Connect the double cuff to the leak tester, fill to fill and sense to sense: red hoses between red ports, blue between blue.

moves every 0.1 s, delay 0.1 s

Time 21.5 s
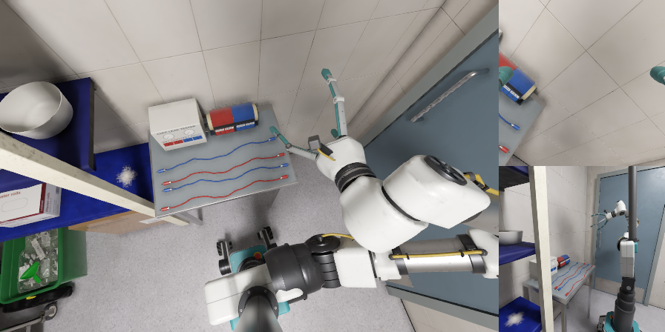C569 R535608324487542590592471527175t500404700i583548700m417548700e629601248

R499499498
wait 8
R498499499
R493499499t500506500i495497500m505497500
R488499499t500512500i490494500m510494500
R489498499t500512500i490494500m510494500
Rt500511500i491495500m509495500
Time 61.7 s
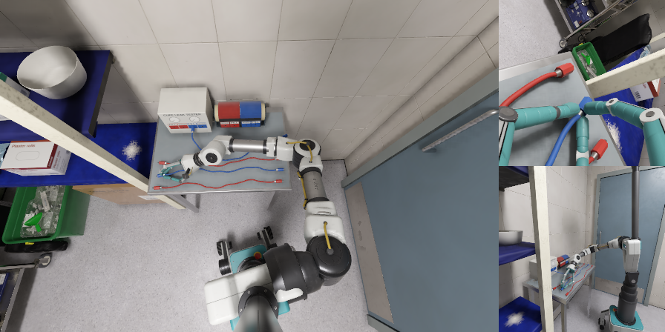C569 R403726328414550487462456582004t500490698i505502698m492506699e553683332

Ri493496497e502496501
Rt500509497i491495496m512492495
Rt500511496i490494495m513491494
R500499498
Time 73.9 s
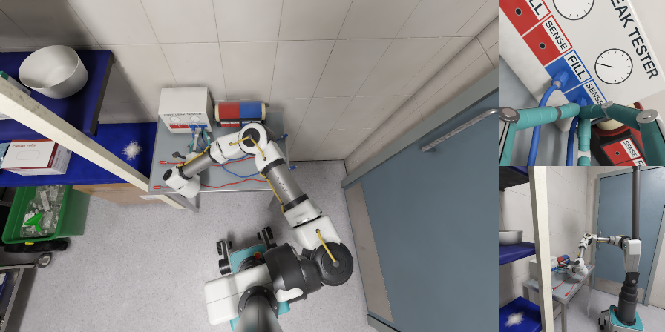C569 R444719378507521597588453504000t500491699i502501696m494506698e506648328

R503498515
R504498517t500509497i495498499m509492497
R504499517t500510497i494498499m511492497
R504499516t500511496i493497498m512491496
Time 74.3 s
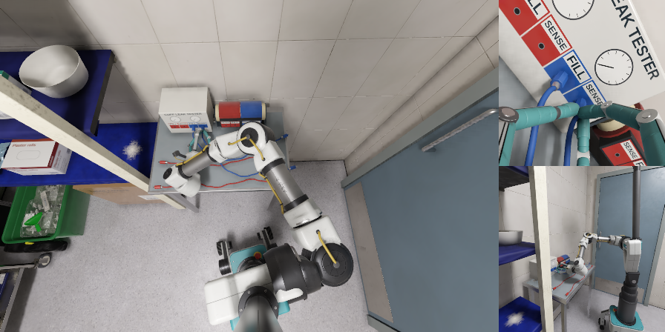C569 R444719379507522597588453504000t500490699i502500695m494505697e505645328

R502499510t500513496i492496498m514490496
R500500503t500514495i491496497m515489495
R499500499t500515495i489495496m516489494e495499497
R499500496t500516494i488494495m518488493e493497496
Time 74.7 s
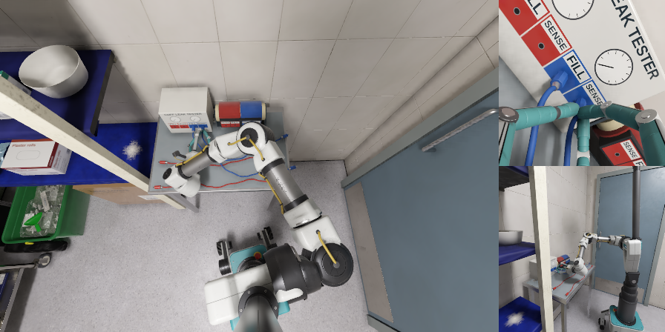C569 R444719378508521597588453503000t500491699i501500696m495506698e504645326

Rt500517494i487493494m518487492e494496496
R500499496500500500500i485492493m516486492
Rt500511496i491497497m507491496
Rt500497501i505505504m495498503
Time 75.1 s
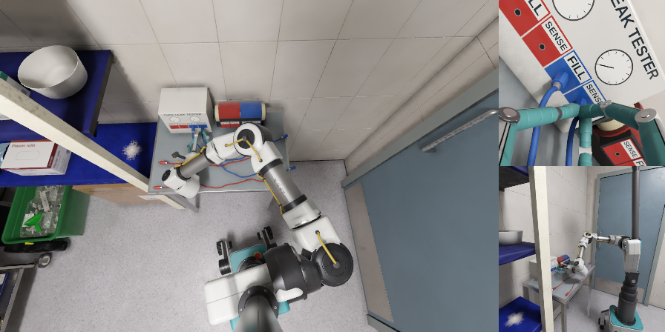C569 R443719377508521597588453503000t500492699i502499696m500505697e502644325

R500500498m497497503
Ri505505503m499495502
Rm503494500
Rm504494500
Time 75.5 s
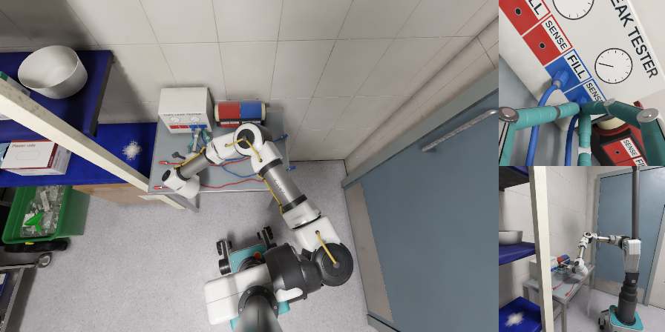C569 R443719377508521597588453503004t500489699i508503700m497505700e502644325

Rt500497500i504504500m489502499
Rt500495500m486503499
Rt500495500m484503498
Rt500496500i502501500m491502499
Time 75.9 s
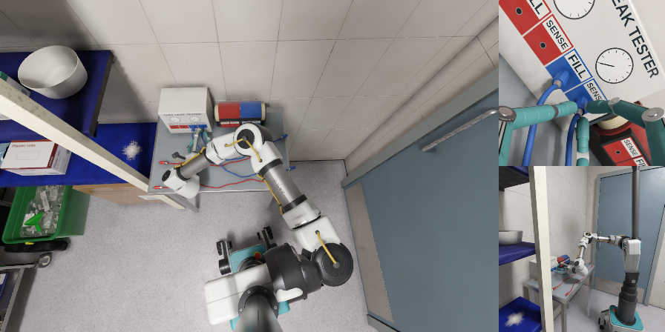C569 R443719377508521597588453503015t500486699i512507700m487507699e502644325

R500497498m501500500
R500495496
R500491493499499500500m504499501
R500487490497498500500
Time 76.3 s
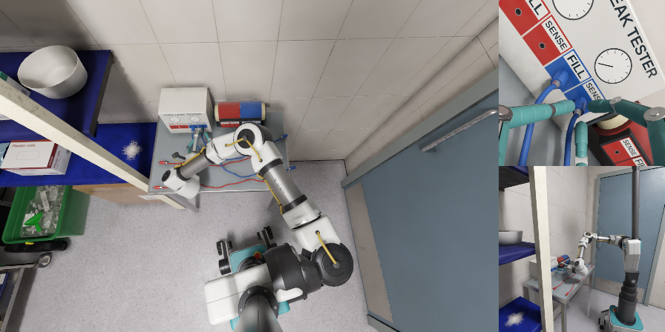C569 R443718376507522597588453504019t500483699i513507700m486507699e502643325

R501484488494495499500t500501500m501500500
R502483488490492498500m501500500
R503482490487489498500t500502500
R503482490485487498500
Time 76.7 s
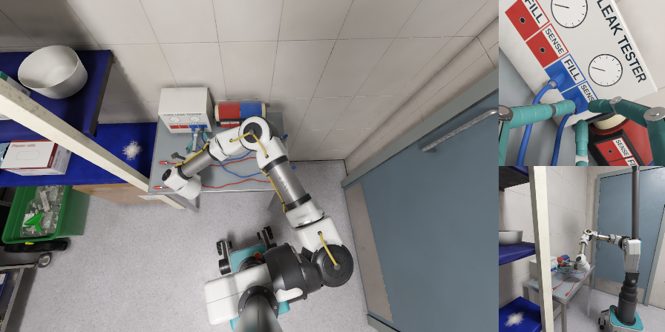C569 R444714372500531595587453516017t500484699i513507700m487507699e509634327

R502483490484485497500
R500484490483484496500
R496487490483484495500
R492490489484484495500
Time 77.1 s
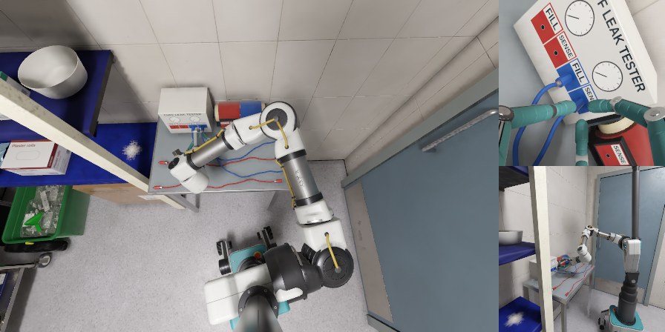C569 R443710369487547587581454537017t500485699i513507700m487507700e521627329

R487493489484484495500
R485495488485483494500
R483496488486483494500
R483497487487482494500
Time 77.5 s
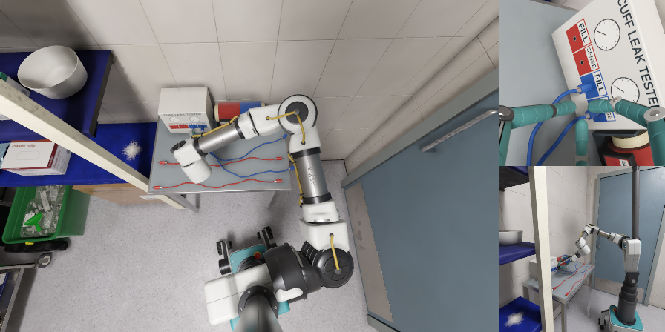C569 R437710364474565571567459562017t500485699i513507700m487507700e533621331

R481497487488481494500
R481497487489481493500
R480497486490480494500
R479498485492479494500
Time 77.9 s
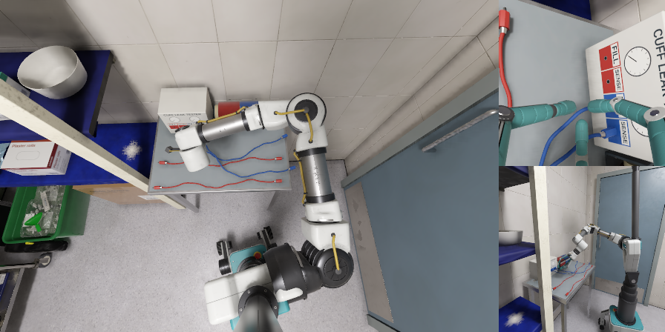C569 R430710359466576555548464580017t500485699i513507700m487507700e537621331

R478498484494478496500
R477499484496478497500
R477499483498477499500
R477500482500477500500
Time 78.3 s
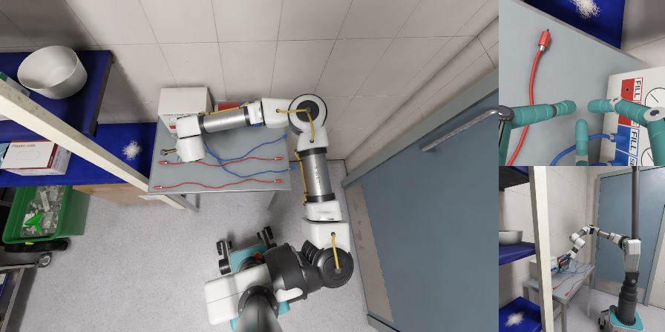C569 R423710353458580542527467590017t500485699i513507700m487507700e538623332

R478500483502477503500
R479502483503478505500
R482505486503478507500
R486509490503479509500e517525507
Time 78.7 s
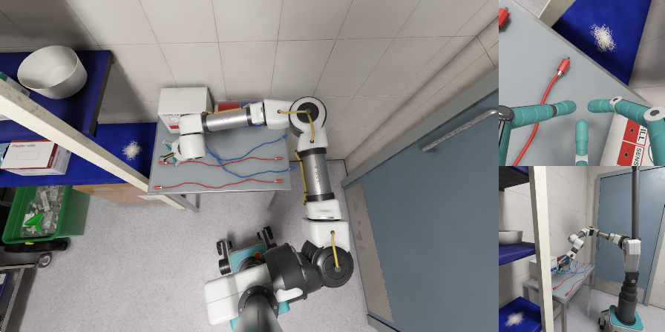C569 R414711346444578529501465594017t500485699i513507700m487507699e540630334

R490514495503480511500e522533508
R493517498502481512500e527541508
R495518499502481514500e528549507
R495518500501481515500
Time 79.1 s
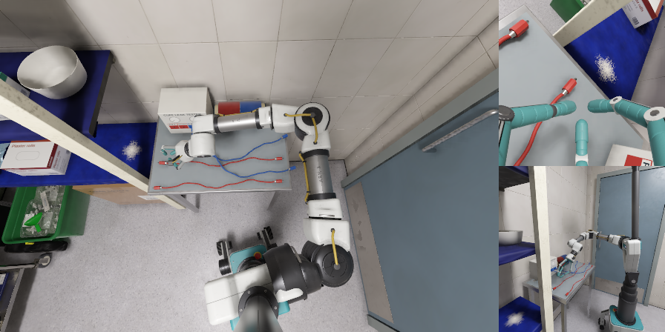C569 R411715344429568516484462591017t500485699i513507700m487507699e548642336

R495518501500482515500
R495517503500484515500
R496515503500486513500
R497511502500490511500
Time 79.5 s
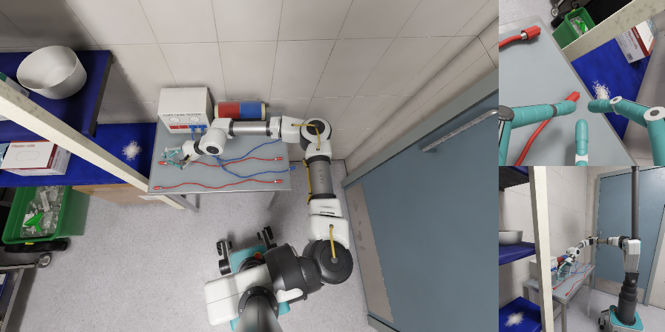C569 R408720343418557502474459587017t500485699i513507700m487507700e554658336

R498507500500493508500
R499503499
hold
hold
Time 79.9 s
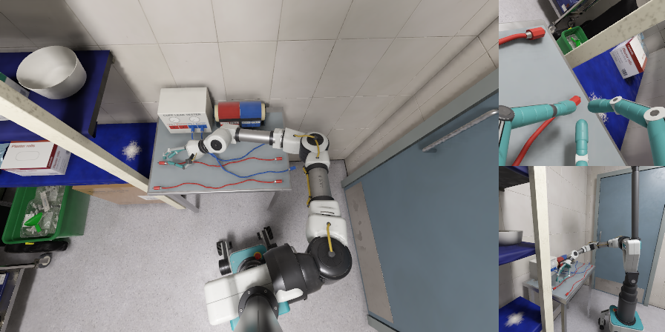C569 R407722344414550495470457585017t500485699i513507700m487507700e557677333

hold
hold
R493506497
R488513496500501500500
R483522495500502500500
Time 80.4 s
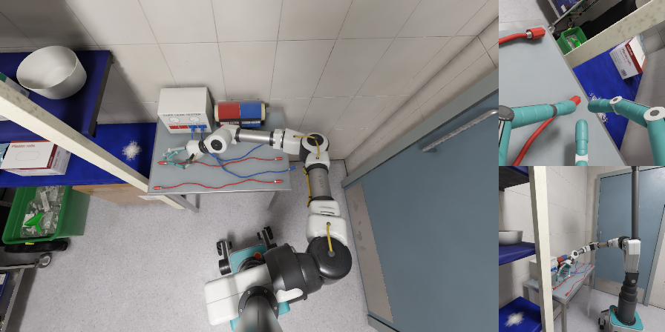C569 R406723344413550495470457585017t500485699i513507700m487507700e556679333

R482524495
R485521497501502500500
R488514498
R491508499
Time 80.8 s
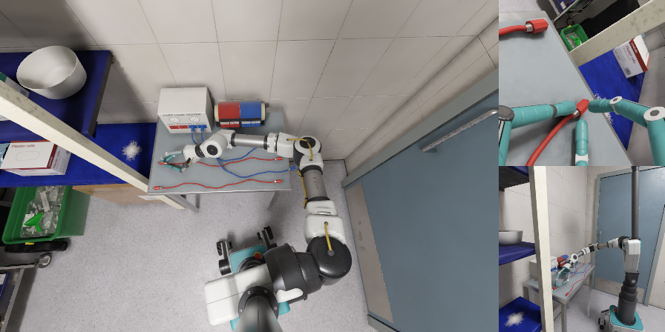C569 R401731343413550497472457586017t500485699i513507700m487507700e551682332

R492503499
hold
R496502499t500502500i497498499m502498500
Rt500504500i495497499m503497500
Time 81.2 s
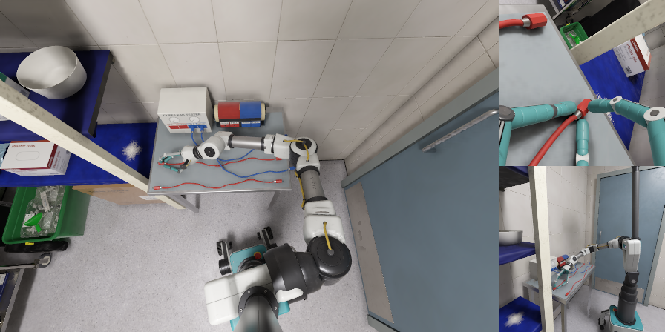C569 R399732343413549498473456586016t500486699i513507700m488508699e549683332

R498503499i495497500
Rt500498500i496498500m499499500
R499503499t500502500i497498499m503497499
Rt500506498i492495496m508494497
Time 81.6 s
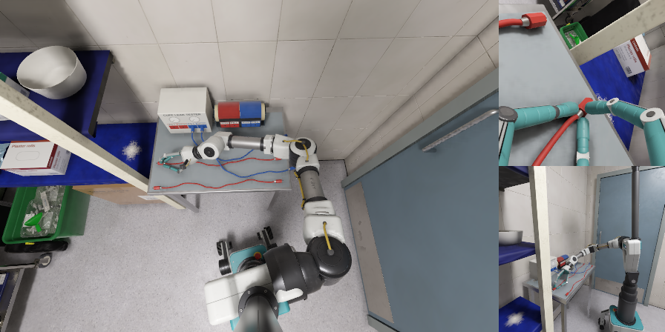C569 R398732343413549498473456586010t500488699i509505700m490507699e548684332

hold
R499503499500500499500t500506498m508494497
R500502500i492496497
R500499499
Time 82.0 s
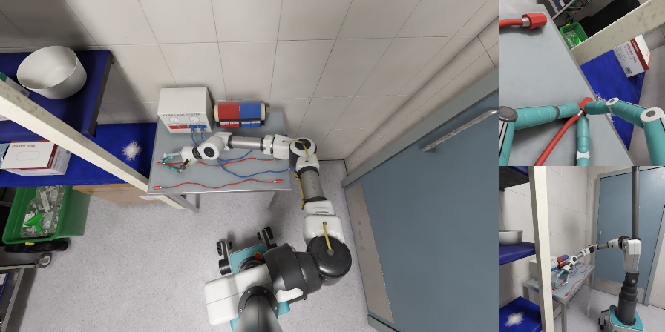C569 R398732343413549498473456586008t500490698i509505699m492506699e548684332

R501495499
R503487499
R504479499e506483504
R504472499
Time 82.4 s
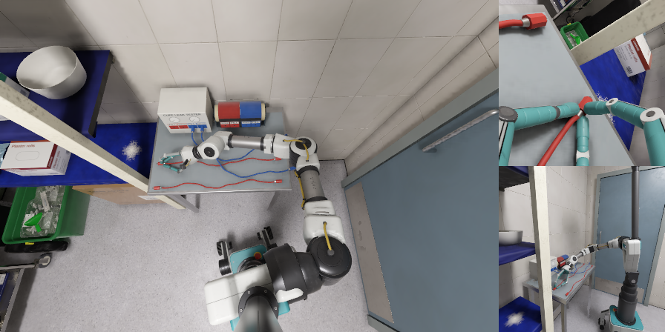C569 R399731343413550497472457586007t500490699i508504699m492506699e549682332

R504472498
R503480498
R501488498
hold
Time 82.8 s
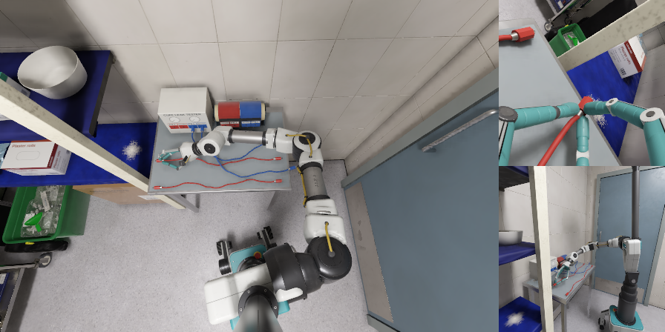C569 R401723344413550498473456586007t500490699i508504699m492506699e551675334

hold
hold
R499498499500502498500
R500498500500505496500
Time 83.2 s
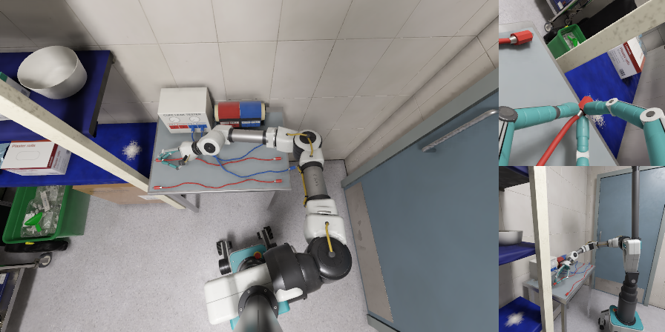C569 R401722343414550498473457586007t500490699i508504699m492506699e551674335

R499497500500509493500
R500497501499513490500
R501495502499517489500
R503496504498519488500e464418496
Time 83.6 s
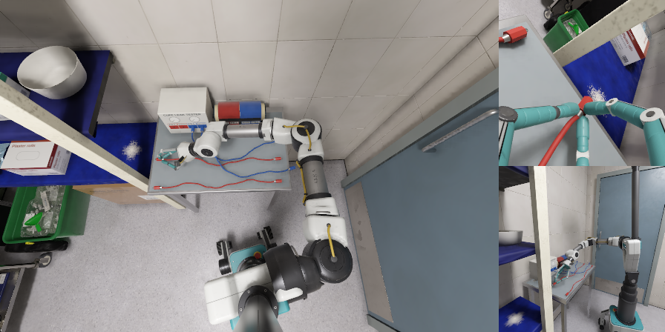C569 R401722344418557506479459589007t500490699i508504699m492506699e547661337

R504496505498521490500e469439493
R504496507498522492500e475463493
R504496508499523496500
R503495508500523499500
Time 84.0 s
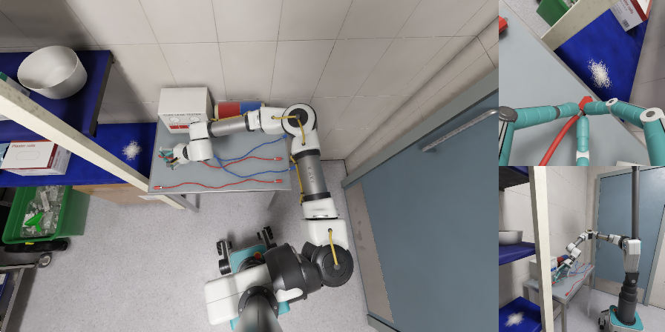C569 R404722348429566526499463593007t500490699i508504699m492506699e536636335

R503496506502523503500
R503497506504523505500
R503497506506522507500
R503497506507521509500
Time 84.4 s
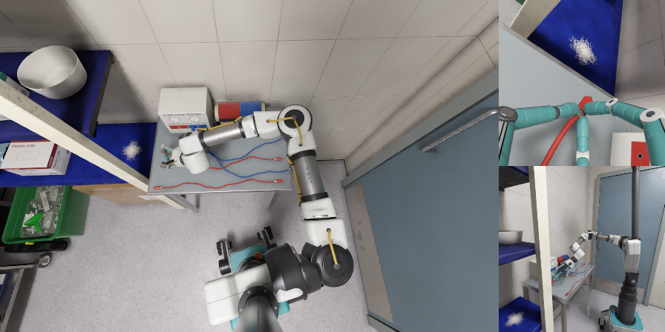C569 R405721352436562546525460588007t500490699i508504699m492506699e533640335

R502497505507521509500
R502496505506521507500
R501496506505522505500
R501496506504523503500e468509492
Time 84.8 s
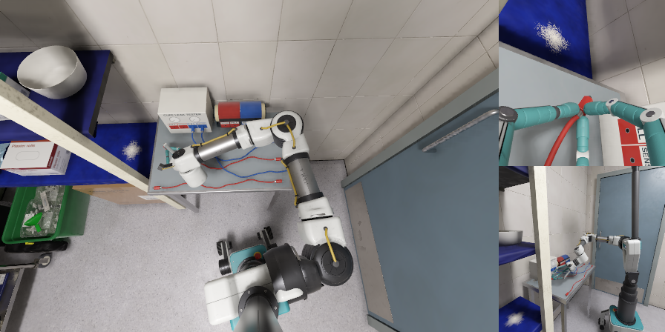C569 R407719355443553562546458578007t500490698i508504699m492506699e529646335

R501496507502523501500
R501496507501523500500
R500497507500524500500
R500498507500524500500
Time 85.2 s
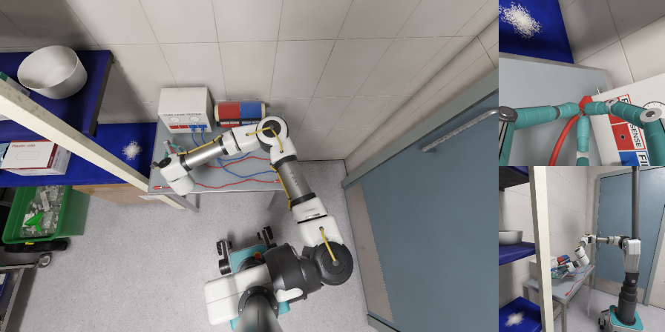C569 R408718360461551577566457562007t500490698i508504699m492506699e518649332

R498499508501524499500
R497500508501523499500
R496501508500522500500
R496502508500521500500
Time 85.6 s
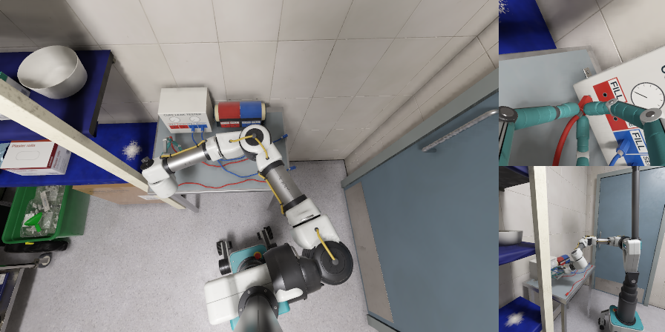C569 R410718364486551585581457539006t500490698i508504699m492506699e502653325

R497501506500517500500
R498501504500512500500
R499500502501507500500
R500499500501503500500
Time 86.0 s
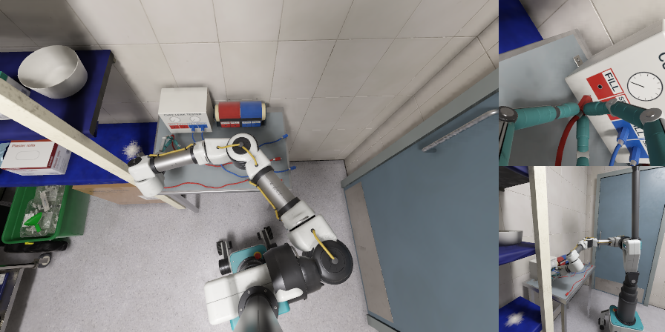C569 R410719366500551586586457526006t500490698i508504699m492506699e495655321

hold
hold
hold
R499498504500501500500
R499498510499503500500
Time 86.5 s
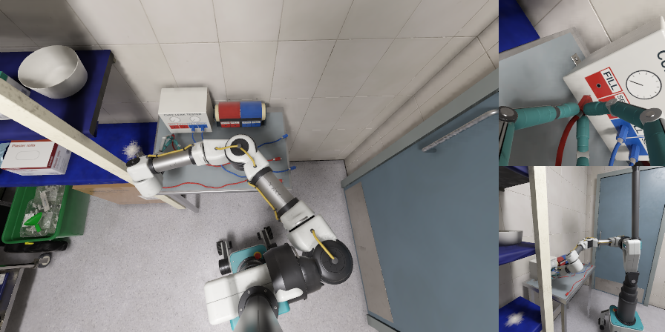C569 R410719366501551586587457524006t500490698i508504699m492506699e494655320

R499498517499504500500
R499498521499505501500
R499499519
R499499515
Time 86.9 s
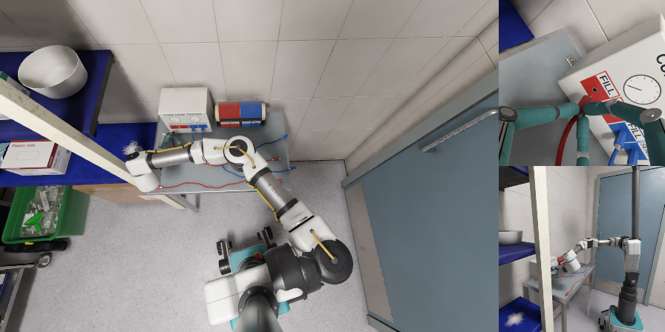C569 R410719371505551586588457521006t500490698i508504699m492506699e493656319

R500499512500501500500
R501498510
R502498508
R502498508
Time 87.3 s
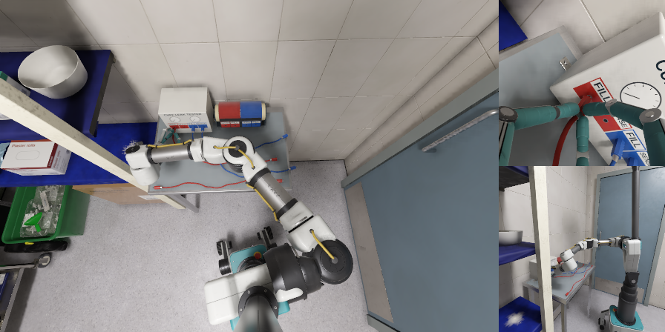C569 R410719376506552585588458519006t500490698i507504698m492505699e492656319

hold
hold
hold
hold
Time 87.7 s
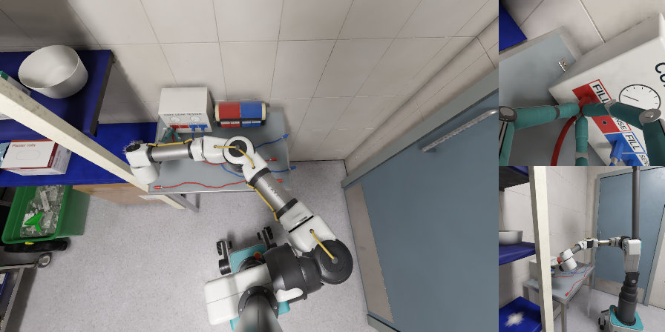C569 R410719377506552585588458520006t500490698i506504698m491505699e492656319

R504499509
R505499512
R506498515
R507498517
hold
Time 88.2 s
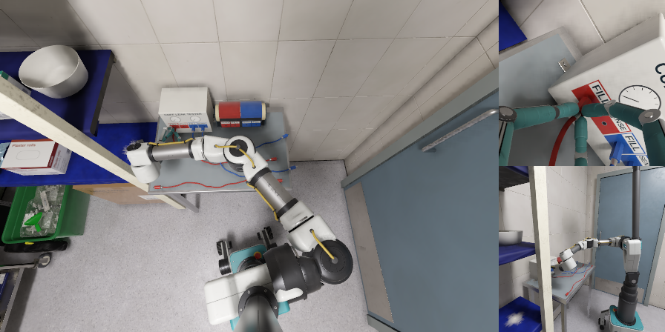C569 R410719378505553585588458521006t500489698i505503698m490504699e493656320

R506499514
R502499505
R500500499
R499500496
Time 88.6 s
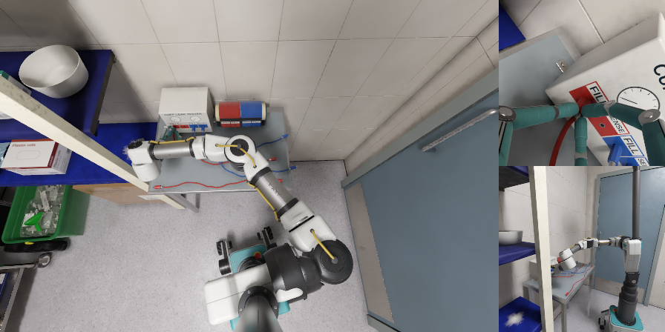C569 R411719379506553585588458520005t500489698i505503698m490504699e493656320

R499500495
R500500495
hold
hold
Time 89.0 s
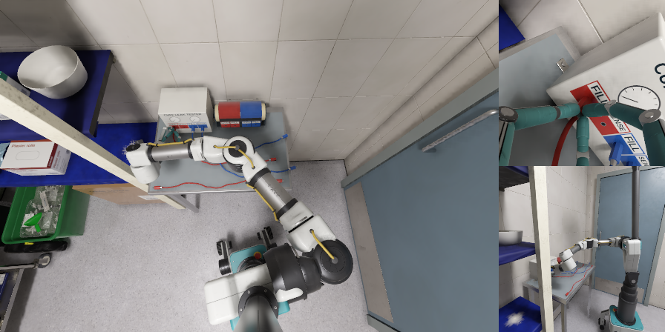C569 R410719377506552585588457519004t500491698i506504698m493506699e492656318

hold
hold
Rt500504499m505495498
Rt500499500i501500500m500498499
Rt500496501i505503501m495501500
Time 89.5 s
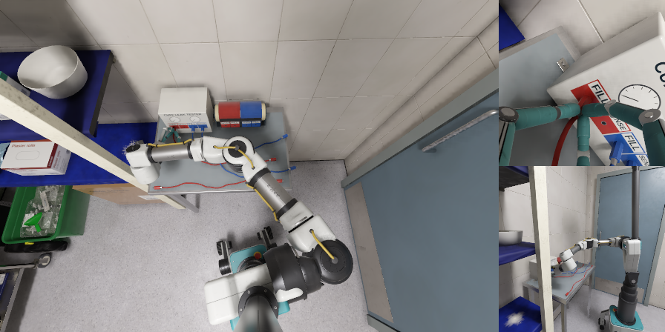C569 R410719377506552585588457519004t500491698i506504698m494506699e492656318

Rt500495501i507504502m493502501
Rt500495501i507503501m493502501
Ri503502501m496501501
R500497498t500499500i501500500m499500500
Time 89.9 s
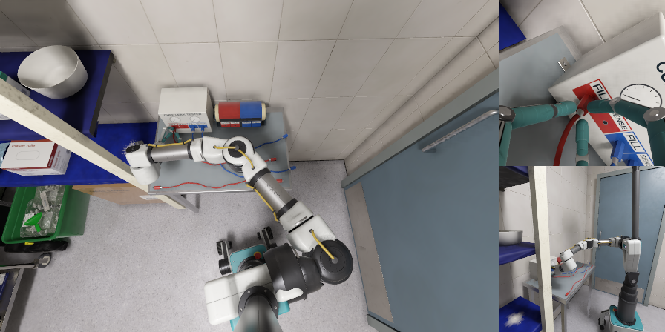C569 R410719376506552585588457519018t500485699i513507699m487508699e492656318

R500495496
R500491493499499500500
R501486489498497500500
R502482487496493500500
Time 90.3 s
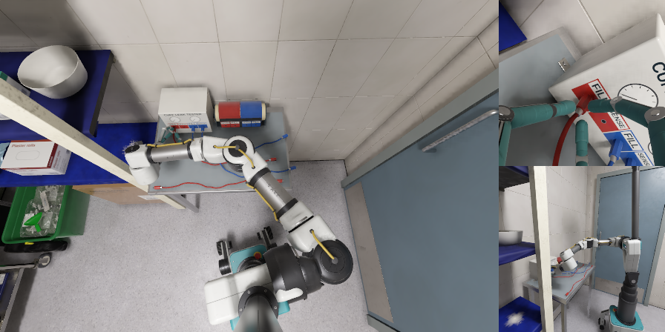C569 R410718375506552585588458520018t500485699i513507700m487508699e492655318

R503479485494488500500
R504479483491484500500
R505481480490481499500
R505486476490480498500e538492520
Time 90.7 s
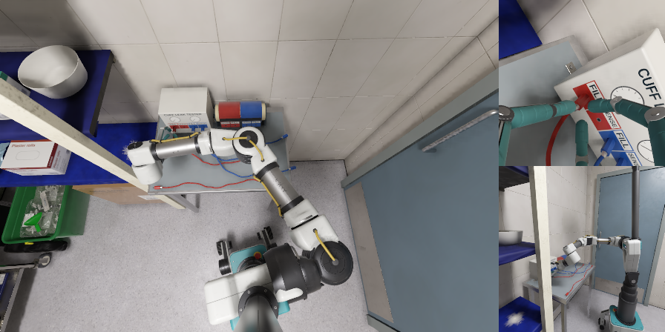C569 R410711369492560580583460539018t500485699i513507700m487508699e503649325

R504491472490479498500
R504495469491479498500
R505497468492478497500
R505497466493478497500
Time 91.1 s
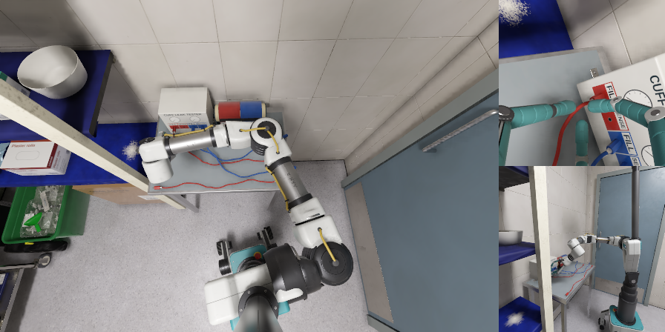C569 R410709359476567570571463560018t500485699i513507700m487508699e512647329

R504498466493478497500
R504499465494478497500
R503499465496477497500
R503499464498477498500
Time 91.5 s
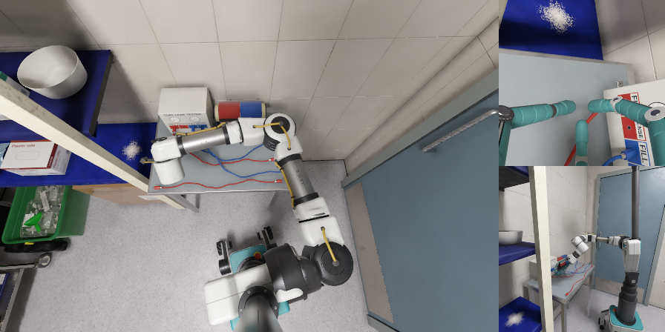C569 R411709347462573556552466579018t500485699i513507700m487508699e522646333

R503500464499476499500
R503500464500477500500
R504501464500477501500
R503500465501477503500
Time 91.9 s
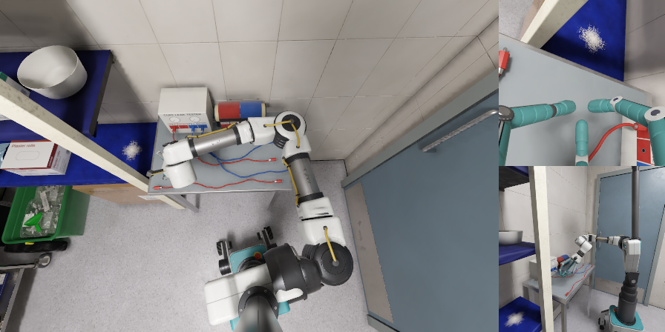C569 R411710333447574542525466591018t500485699i513507700m487508699e531647335

R504501465502477504500
R503502467503477505500
R502503469503477506500
R501506474503478507500
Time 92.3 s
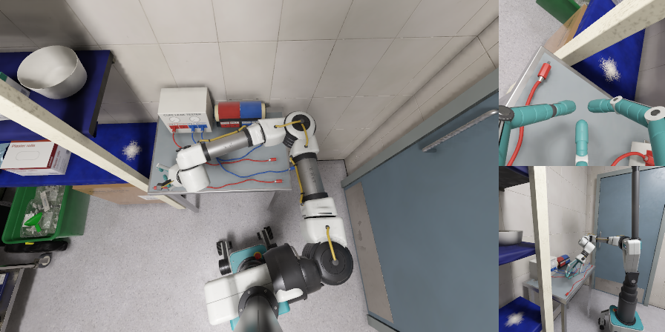C569 R411710322435570530504464593018t500485699i513507700m487508699e538649336

R499511481502478509500
R496516489502478510500
R494521496501479510500
R493522499501479510500
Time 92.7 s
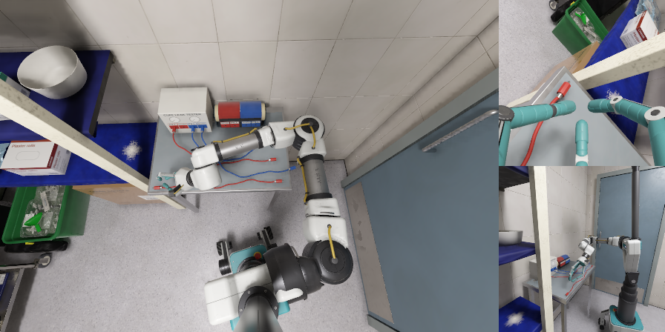C569 R409714315422561511482461590018t500485699i513507700m487508699e549657337

R493523500501480511500
R493519501500483510500
R494514502500487508500
R495507503500492506500
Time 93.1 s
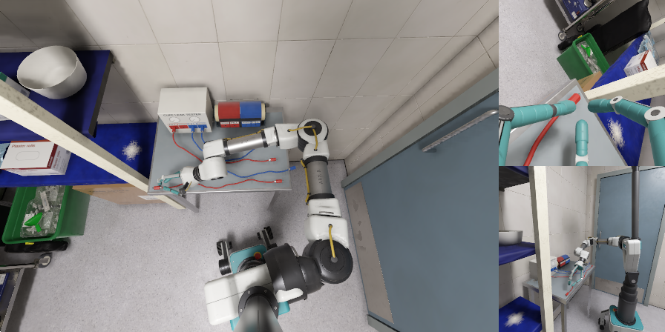C569 R407721314415553493468458585018t500485699i513507700m487508699e552659337

R497503501
hold
hold
hold
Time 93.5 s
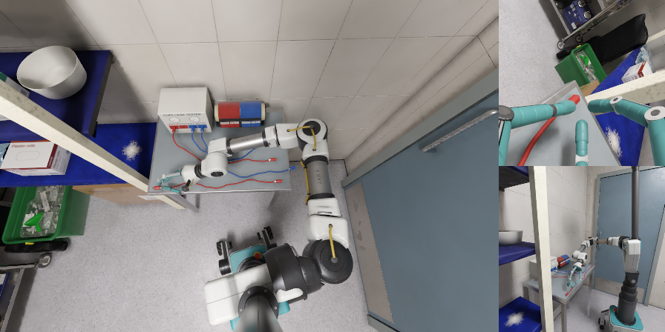C569 R406722315414550491466457584018t500485699i513507700m487508699e552660337

hold
hold
hold
R500500496
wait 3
